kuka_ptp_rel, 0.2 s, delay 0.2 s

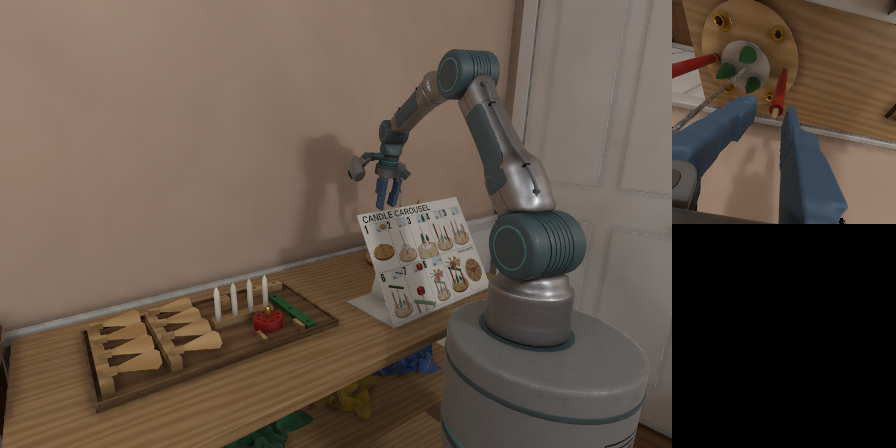R joints 12 31 85 4 51 -15, 673 -124 228, 22 0 -98, -2 100 0, 34. Torso joints 154. Base. Camera -388 686 507, 83 -49 -25, -51 -86 0

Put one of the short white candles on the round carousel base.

PTP_REL {A1 -3.69, A2 -1.23, A3 2.38, A4 -0.99, A5 0.10, A6 3.73}
